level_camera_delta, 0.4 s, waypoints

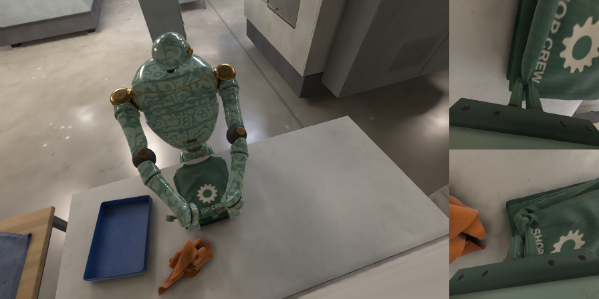R -210 964 341, -8 96 28, -29 -29 91, 7. L -42 965 394, -9 96 28, -29 -29 91, 8. Base. Camera 1853, -6 79 61, 100 7 0

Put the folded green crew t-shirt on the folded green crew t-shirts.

R502500492491500497539 L502500490490500497526 B500500500
